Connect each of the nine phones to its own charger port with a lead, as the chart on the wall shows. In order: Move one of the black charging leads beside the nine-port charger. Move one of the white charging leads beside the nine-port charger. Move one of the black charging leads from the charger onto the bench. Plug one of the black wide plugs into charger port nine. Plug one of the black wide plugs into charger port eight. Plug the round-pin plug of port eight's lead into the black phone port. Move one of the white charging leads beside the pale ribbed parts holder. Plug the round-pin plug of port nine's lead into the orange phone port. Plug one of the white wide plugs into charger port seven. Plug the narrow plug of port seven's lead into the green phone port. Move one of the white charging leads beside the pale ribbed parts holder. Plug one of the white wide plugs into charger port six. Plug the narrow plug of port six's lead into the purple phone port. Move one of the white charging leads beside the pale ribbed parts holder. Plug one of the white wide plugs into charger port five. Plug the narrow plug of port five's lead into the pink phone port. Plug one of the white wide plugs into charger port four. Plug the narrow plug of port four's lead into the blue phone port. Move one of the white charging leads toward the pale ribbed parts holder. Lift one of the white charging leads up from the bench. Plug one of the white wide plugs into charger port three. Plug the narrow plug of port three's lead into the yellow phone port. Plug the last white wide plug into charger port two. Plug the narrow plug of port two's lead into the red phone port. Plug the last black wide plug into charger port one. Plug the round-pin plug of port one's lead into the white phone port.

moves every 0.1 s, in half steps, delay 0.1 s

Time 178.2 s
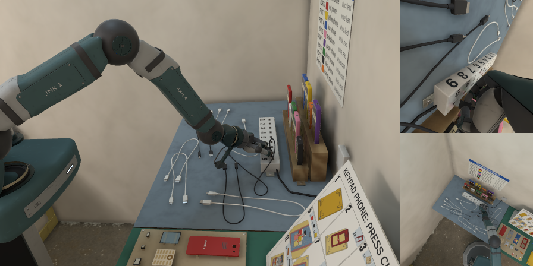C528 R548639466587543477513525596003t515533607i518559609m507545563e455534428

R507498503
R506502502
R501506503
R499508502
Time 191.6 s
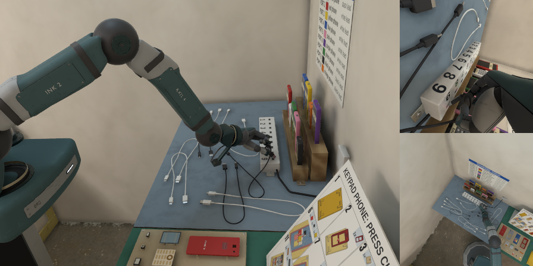C528 R548637467584550479525499597000t518536607i519557608m506543575e455534428

Rt500501500i500495499
Rt500501500i501494499
Rt500503500i501495498
Rt500504500
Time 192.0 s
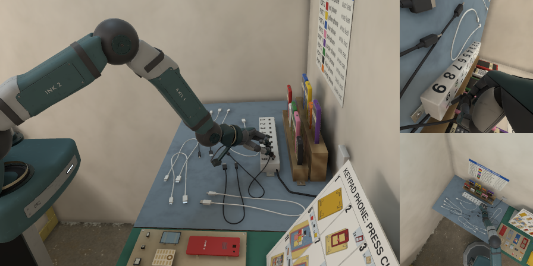C528 R548637467584550479525499597000t518538607i519552608m506543575e454534428

Rt500505500
Rt500505499
Rt500506499
Rt500506499
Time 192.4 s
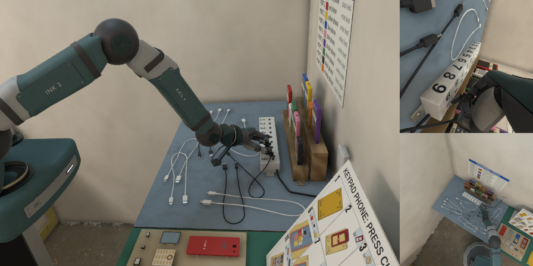C528 R548637467584550479525499597000t517540608i519551608m506543575e454534428

hold
Rt501505496i501495497m500500499
Rt502512491i502488492m500500497
Rt504519486i504482486
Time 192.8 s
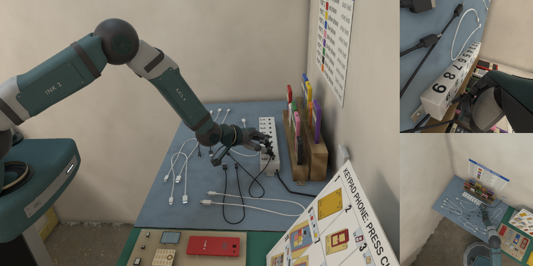C528 R548637467584550479525499597000t517542608i519552609m506543575e455534428

Rt504520485i504482485m500500497
Rm500500497
Rm500500497
Rm500500497
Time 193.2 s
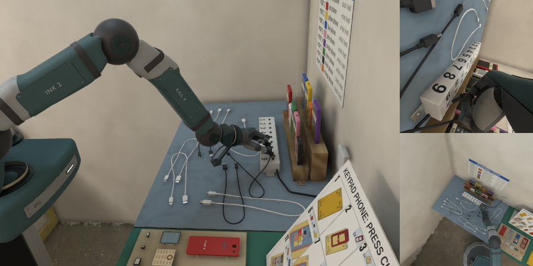C528 R548637467584550479525499597000t516542607i519551608m506543570e455534428

R502500496m500500497
R508500492500502500500m500500497
R512498487m500500497
R512498486500502500500m500500497
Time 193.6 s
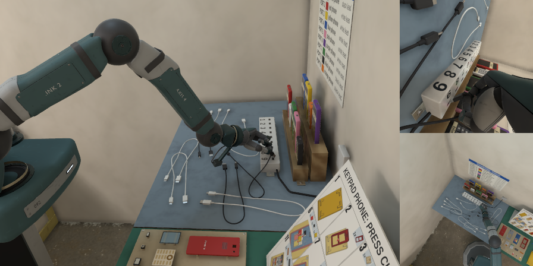C528 R549637466584550478525499597000t516542607i519551608m506544567e455534427

R509502489500502500500m500500497
R506510492m500501498
R502516494
R502518496m500501499
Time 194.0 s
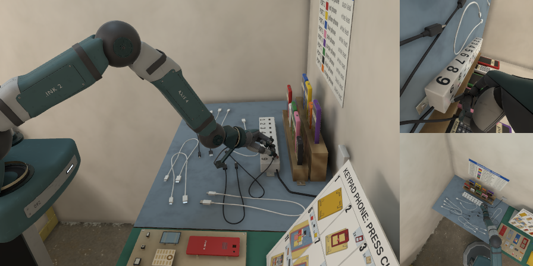C528 R550637464584550477527499596000t516542607i519551608m506544564e456535426

R499518497
R499518497500500500500
R501514498
hold
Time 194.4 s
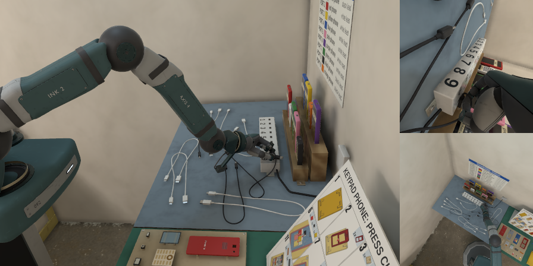C528 R550641464584550477527499596000t516542607i519551608m506545563e457538427

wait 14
R500500500t504519486i504482486
R500494500t504516489i504485489m500500501
R502492501t502505495i501496495m500498504
Rt501494500i499507499m500497508
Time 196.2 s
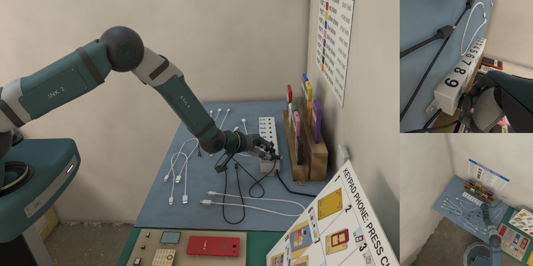C528 R550641464583550477527499596000t516542607i519551608m506545563e457538427

R500498500t501491501i499510500m500499507
Rt501492501i499508501
Rm500500502
R499502497m500500502
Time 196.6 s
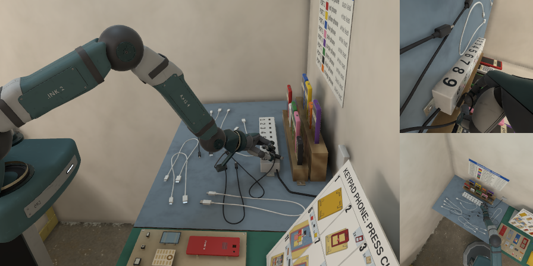C528 R550640464583550477527500596001t517535607i518559608m506543570e457537427

Rm500500502
Rm500500502
Rm500501502
hold
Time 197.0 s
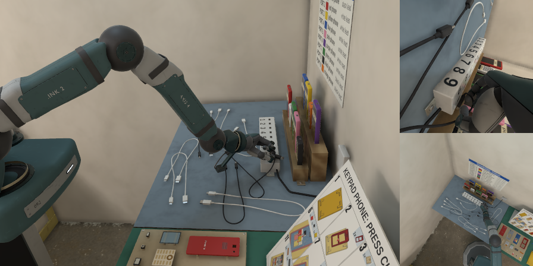C528 R550641464583550477527500596003t518533607i518561608m506543573e457538427

hold
R501498503t499494500i499506500
R502498505t499489501i498512500
R502498505t499490500
R500498504t499492501
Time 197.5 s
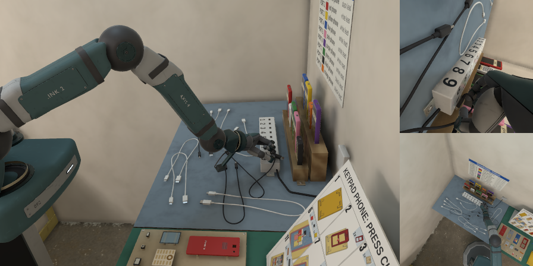C528 R550640464584550477527499596011t517528607i517566608m506543574e457538427

R500498504t500497499
R501498507
R501498507500500500500
R500498506
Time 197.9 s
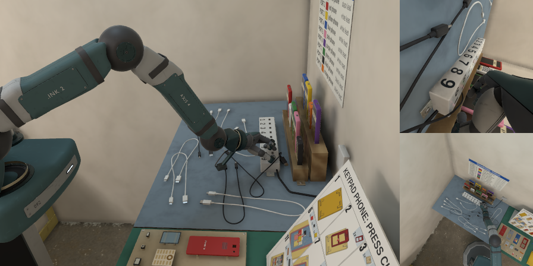C528 R551640465584550477526499596021t517522607i516573608m506543574e457538427

R496494505500498500500
R491492505
R489490506
R487488505500498500500
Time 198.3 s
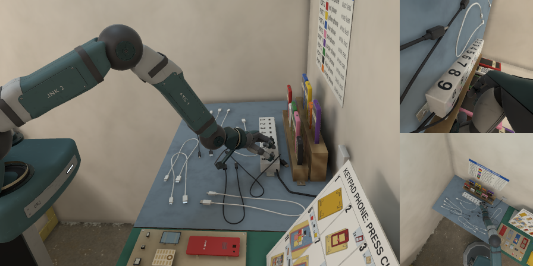C528 R550639466584550478526499597021t517522606i516573608m506543574e456537427

R481484505
R474480505500498500500
R472474506500498500500
R470472505500496500500
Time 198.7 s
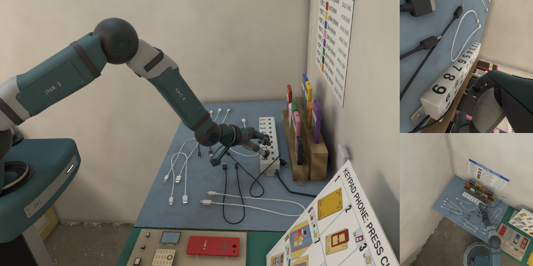C528 R546636468584550479524499597021t517522606i516573608m506543574e454533428

R468470504
R468472504500496500500
R480482502
hold
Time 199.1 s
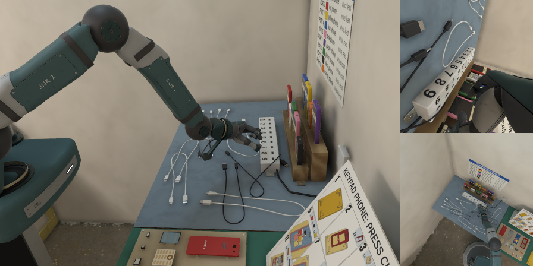C528 R540630469585550481522499598021t517522606i516573608m506543574e450526428

hold
hold
R500500494510506506500t500505500i501495500
R500502489523514514500
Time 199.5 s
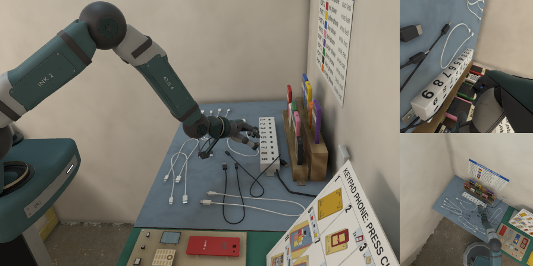C528 R539629469585550482522499598021t517522606i516573608m506543574e449525428

R500504485537522520500i501495500
R501506483544526525500i500496500
R499508480551530528500t500501500i500497500
R500508478553532528500t500501500
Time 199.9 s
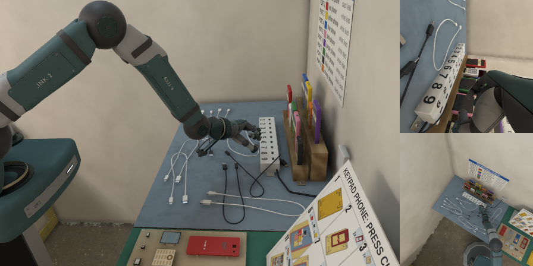C528 R538631467575564484536481591014t517526606i517567608m506543574e450524426

R498508478555534529500t500501500
R498508478555534529500t500502499i501495498m500500499
R498510478556534527500t500502500i500499500m500500501
R498510478556534527500t501503499i501496499m500500499
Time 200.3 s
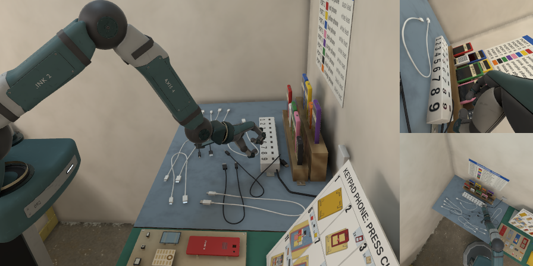C528 R537633463557582497562460568011t517528606i518564608m506543574e451524423

R498510478556534527500t501500501i500502501m500500501
R498508478557534525500
R498508478555534525500
R498510478555534525500
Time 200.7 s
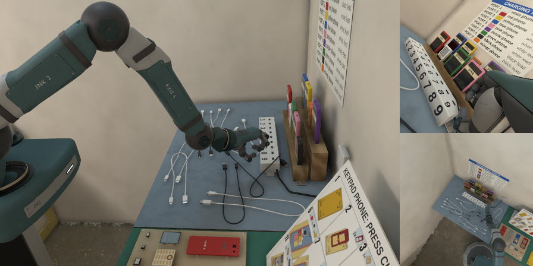C528 R537635459542588519583453532009t518529607i518564608m506543574e453525420

R498510478557536524500
R498510478557536524500
R497510477557534524500
R497510477555534523500
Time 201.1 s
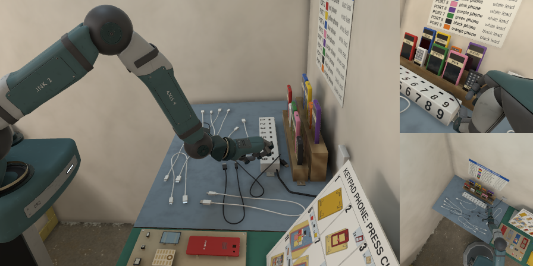C528 R536637456535582545593464492010t518529607i518565608m506543575e455526418

R498508480554534520500
R499508482553532519500
R498508484543526516500
R499506487532520511500
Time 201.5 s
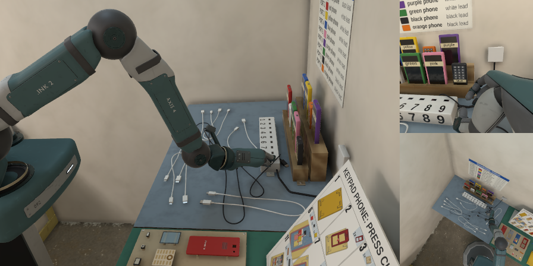C528 R535638453537566566591488461010t518529607i518565608m506543575e456529417

R499502491518512508500
hold
R500500500500500500500
R500500500
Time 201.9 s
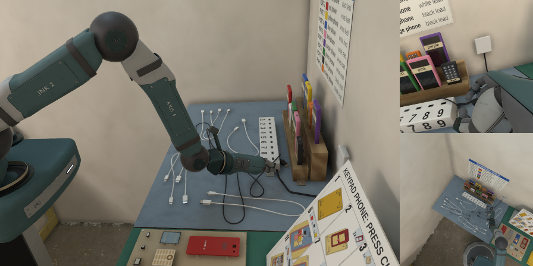C528 R535639452540557572587500451010t518529607i518565608m506543575e457529416

R502502501
R507512505494498504500
R511524509489494506500
R515530511486492507500
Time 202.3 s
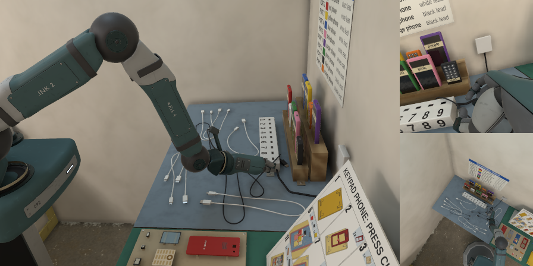C528 R536640452539559571588500452010t518529607i518565608m506543575e457530416

R512530507487494505500
R508524506491496505500
R506520502495498502500
R502520501497498501500
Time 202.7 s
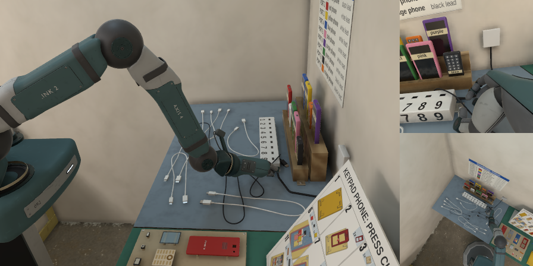C528 R538646454533566567590500456010t518529607i518565608m506543575e459534417

R500516500
R500510500
hold
hold
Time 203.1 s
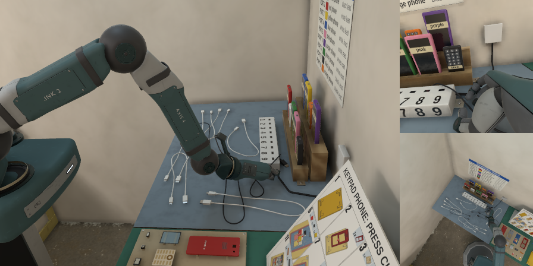C528 R538649454532567567590500456010t518529607i518565608m506543575e460536418

hold
Rt499505500i500495500
hold
Ri501495500
Ri501495500
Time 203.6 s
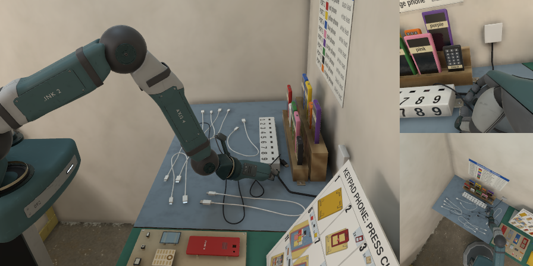C528 R538649454532567567590500456004t517533607i518561608m506543575e460536418

Rt501502500i501495500
Rt500498500i500495500
Rt500496499i500495499
Ri500495499
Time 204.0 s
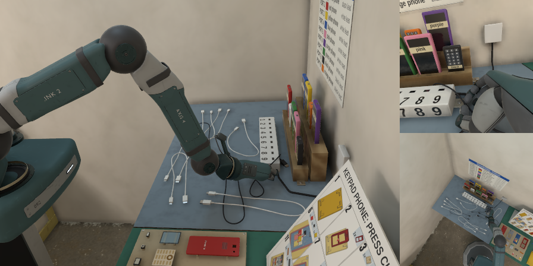C528 R538649454532567567590500456001t517534607i519555608m506543575e460536418

Rt500498500i500495499
Ri501496499
Ri501496499
Rt500503499i500499499m500500499
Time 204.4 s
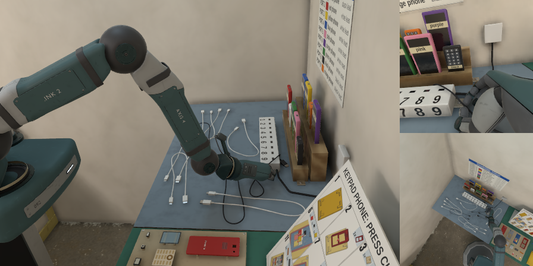C528 R538649454532567567590500456001t517531607i520550607m506543574e460536418

Rt501506498i501497498m500500497
Rt501507497i501496497
Rt501506498i501495497m500500497
Rt501505498i500495497m500500497
